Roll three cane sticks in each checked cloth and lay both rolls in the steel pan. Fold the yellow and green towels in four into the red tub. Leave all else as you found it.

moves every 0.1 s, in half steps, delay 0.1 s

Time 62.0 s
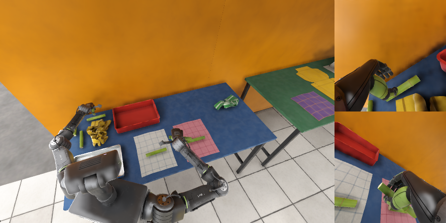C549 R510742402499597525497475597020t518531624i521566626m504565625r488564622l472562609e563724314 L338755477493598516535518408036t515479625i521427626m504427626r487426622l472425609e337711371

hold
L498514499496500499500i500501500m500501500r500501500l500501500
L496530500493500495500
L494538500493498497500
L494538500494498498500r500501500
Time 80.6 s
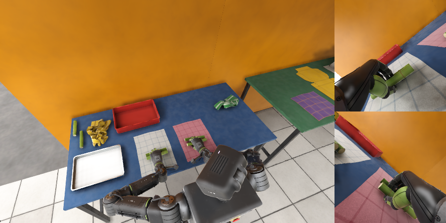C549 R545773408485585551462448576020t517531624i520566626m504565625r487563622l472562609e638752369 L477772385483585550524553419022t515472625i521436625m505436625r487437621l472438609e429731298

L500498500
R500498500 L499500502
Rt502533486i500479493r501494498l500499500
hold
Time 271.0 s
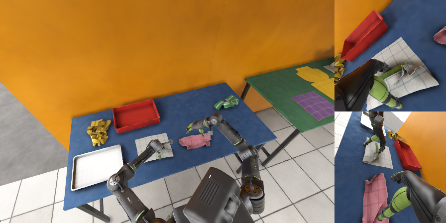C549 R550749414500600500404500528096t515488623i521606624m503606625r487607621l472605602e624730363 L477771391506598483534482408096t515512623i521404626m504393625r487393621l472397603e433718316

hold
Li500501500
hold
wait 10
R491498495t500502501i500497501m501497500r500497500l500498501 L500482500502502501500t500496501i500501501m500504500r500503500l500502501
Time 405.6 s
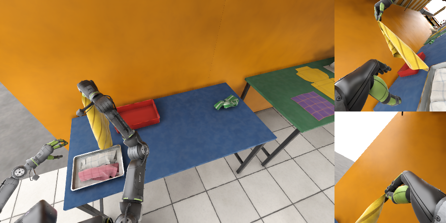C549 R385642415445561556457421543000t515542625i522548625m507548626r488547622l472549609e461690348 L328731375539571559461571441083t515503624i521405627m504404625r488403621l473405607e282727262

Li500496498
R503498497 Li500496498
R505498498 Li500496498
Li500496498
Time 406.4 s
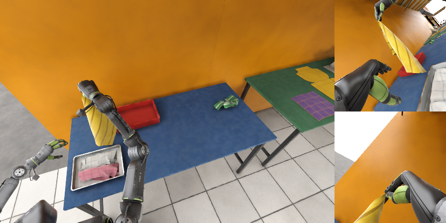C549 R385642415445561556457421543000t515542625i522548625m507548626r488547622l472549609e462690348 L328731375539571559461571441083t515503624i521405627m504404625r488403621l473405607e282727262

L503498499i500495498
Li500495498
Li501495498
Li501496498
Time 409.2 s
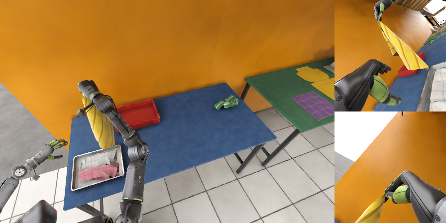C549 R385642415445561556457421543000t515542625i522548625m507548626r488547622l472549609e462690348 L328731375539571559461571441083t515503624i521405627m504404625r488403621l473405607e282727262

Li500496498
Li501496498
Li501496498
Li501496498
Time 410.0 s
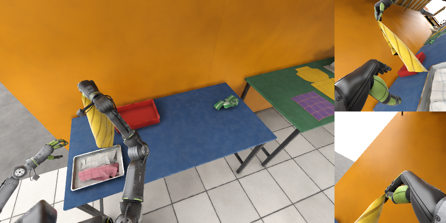C549 R385642415445561556457421543000t515542625i522548625m507548626r488547622l472549609e462690348 L328731375539571559461571441083t515503624i521406627m504404625r488403621l473405607e282727262

Li500496498
Li500496498
Li500496498
Li500496498
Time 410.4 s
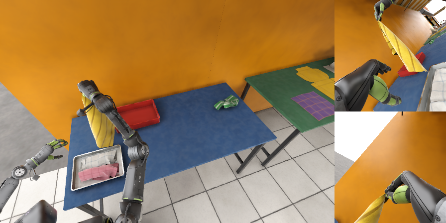C549 R385642415445561556457421543000t515542625i522548625m507548626r488547622l472549609e462690348 L328731375539571559461571441083t515503624i521405627m504404625r488403621l473405607e282727262

Li500496498
Li500496498
Li501496498
Li501496498
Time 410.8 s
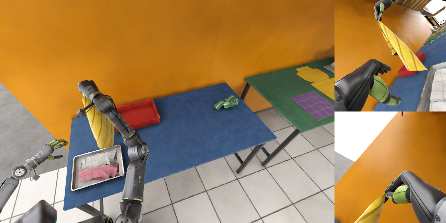C549 R385642415445561556457421543000t515542625i522548625m507548626r488547622l472549609e462690348 L328731375539571559461571441083t515503624i521405627m504404625r488403621l473405607e282727262

Li501495498
Li500495498
Li500495498
Li500496498
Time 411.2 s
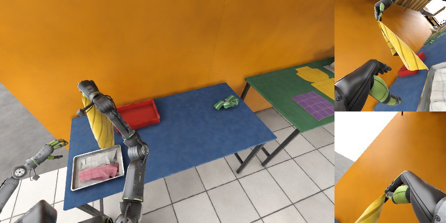C549 R385642415445561556457421543000t515542625i522548625m507548626r488547622l472549609e462690348 L328731375539571559461571441083t515503624i521405627m504404625r488403621l473405607e282727262

Li500496498
Li500496498
Li500496498
Li500496498
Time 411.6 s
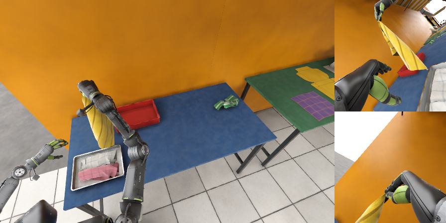C549 R385642415445561556457421543000t515542625i522548625m507548626r488547622l472549609e462690348 L328731375539571559461571441083t515503624i521405627m504404625r488403621l473405607e282727262

Li500496498
Li500496498
Li500496498
Li501495498
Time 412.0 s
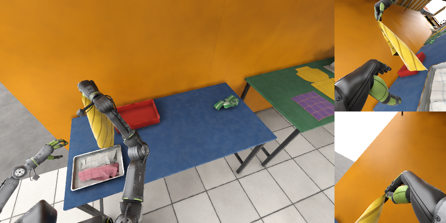C549 R385642415445561556457421543000t515542625i522548625m507548626r488547622l472549609e462690348 L328731375539571559461571441083t515503624i521406627m504404625r488403621l473405607e282727262

Li501495498
Li501495498
Li500496498
Li500496498
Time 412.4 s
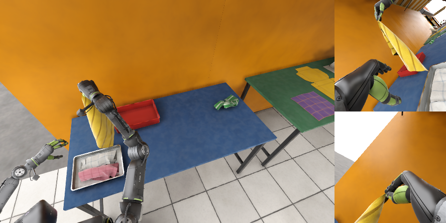C549 R385642415445561556457421543000t515542625i522548625m507548626r488547622l472549609e462690348 L328731375539571559461571441083t515503624i521405627m504404625r488403621l473405607e282727262

Li500496498
Li500496498
R504492495500496500500 L501496496i500496498
R506484490498490499500 L501496492i500496498
R507474483498484499500 L501496487503502499500i500496498
R509468478499478497500 L500496483i500496498
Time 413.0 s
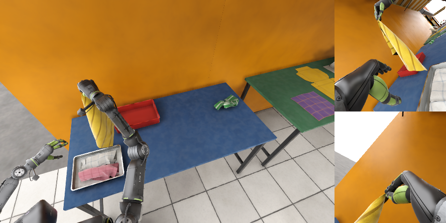C549 R386641414443562554455421542000t515542625i522548625m507548626r488547622l472549609e461689348 L328731374539571559461571441083t515503624i521405627m504404625r488403621l473405607e282727261

R510468474499474497500 L501496481i500495498
R511470472498472499500 L499494480503500499500i500495498
R512478470498472499500 L499494480i501495498
R512484468499474497500 L500496483503502499500i501496498
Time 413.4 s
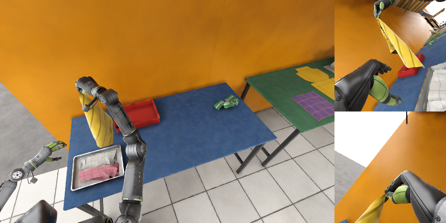C549 R387634408434564540446423533000t514542625i522548625m507549626r488547622l472549609e460682347 L327730370540569560461572443083t515503624i521405627m504404625r488403621l473405607e281728257

R510490468501474498500 L500496483503502497500i501496498
R511492466500472500500 L501496481i500496498
R511494466500472500500 L501496481i500496498
R512494464499472497500 L499496480503502499500i500496498
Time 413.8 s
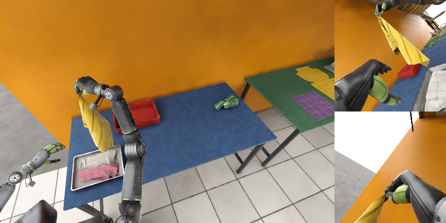C549 R389633400428565526439424522000t514542624i522548625m507549626r488547622l472549609e459680346 L327729366542568561462574444083t515503624i521405627m504404625r488403621l473405607e280729253

R511496461499474497500 L498496482i500496498
R510496459501474498500 L500494483503502499500i500496498
R510498459501472498500 L501494481503502499500i500495498
R512496459498472499500 L499496480i500495498
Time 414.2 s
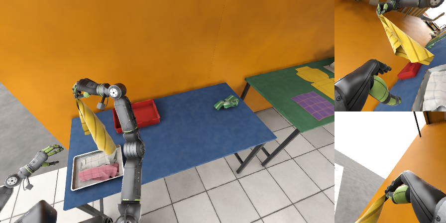C549 R390632392425566511435425509000t514542624i522548625m507550627r488547622l472549609e458678346 L327729363543566562462575446083t515503624i521406627m504404625r488403621l473405607e280730249

R509496461498476499500 L500496483503500499500i500495498
R507498464501480498500i497482491 L501496486i500496498e498498489
R507498471501484498500 L500496489501502498500i500496498e498498493
R509498478498488499500t506535481 L501496492i501496498
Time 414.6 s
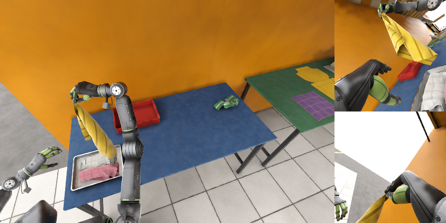C549 R391632384425567499433425499000t514542624i522548625m507550627r488547622l472549609e457677346 L326729360543565562462576447083t515503624i521405627m504404625r488403621l473405607e280730247

R505498487498492499500 L502498494i501496498
R504500495500496500500 Li501496498
R503498497 Li500496498
Li500496498
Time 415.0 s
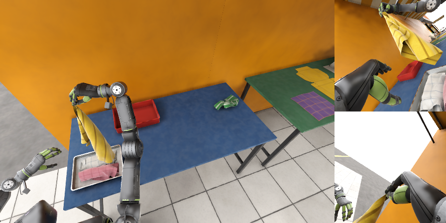C549 R392632381426567494433426495000t513543624i521548625m507550627r488547622l472549609e456677345 L326728359544565562462576448083t515503624i521405627m504404625r488403621l473405607e280729246

Li500496498
Li500496498 B500498500
Li500495498 B499493500
Li500495498 B499487500
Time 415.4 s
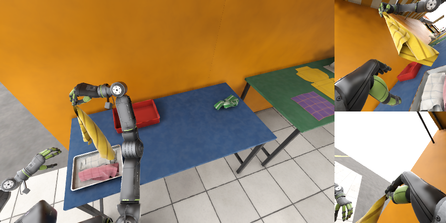C549 R392632381426567494433426495000t513543624i521548625m507550627r488547622l472549609e458677346 L327728359545565562462576448083t515503624i521406627m504404625r488403621l473405607e281729246

Li500495498 B498480500
Li500496498 B498474500
Li500496498 B497468501
Li500496498 B497462501
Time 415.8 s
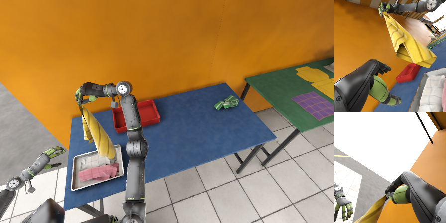C549 R402632383426567494433426495000t513543624i521548625m507550627r488547622l472549609e468677348 L336728361545565562462576448083t515503624i521405627m504404625r488403621l473405607e291729249

L501498498i500496498 B496457501
Li501496498 B496452500
Li501496498 B496448500
Li501496498 B495444501
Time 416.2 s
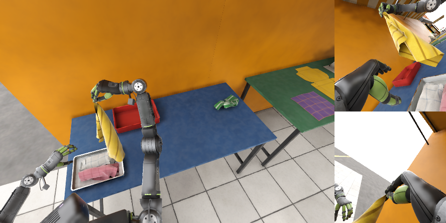C549 R417632387426567494433426495000t513543624i521548625m507550627r488547622l472549609e482677351 L352729364544565562462576448083t515503624i521405627m504404625r488403621l473405607e306729251

Li500495498 B495440501
Li500495498 B495436501
Li500495498 B494434500
Li500496498 B494432501
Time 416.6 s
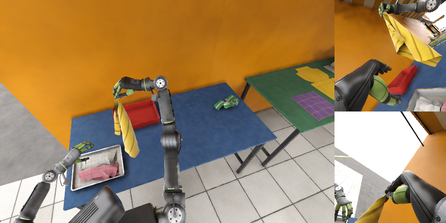C549 R443632393426567494433426494000t513543624i521548625m507550627r488547622l472549609e508677357 L377728370544565562462576447083t515503624i521405627m504404625r488403621l473405607e331729257

Li500496498 B494430501
Li500496498 B494429501
Li500496498 B494429500
Li500496498 B494429501
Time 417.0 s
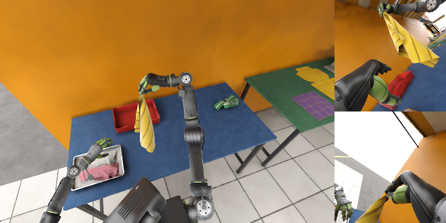C549 R476632400426567493433426494000t513543624i521548625m507550627r488547622l472549609e545677366 L411728377544565562462576447083t515503624i521405627m504404625r488403621l473405607e369729265

Li500496498 B494430501
Li500496498 B494431501
Li501496498 B494433501
Li501495498 B494435501
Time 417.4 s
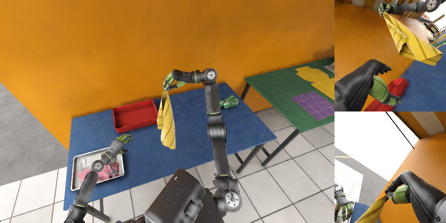C549 R502632406426567493433426494000t513543624i521548625m507550627r488547622l472549609e567677371 L437728383544565562463576447083t515503624i521405627m504404625r488403621l473405607e391729270

Li501495498 B495438501
Li500495498 B495441500
Li500496498 B496445500
Li500496498 B496450501
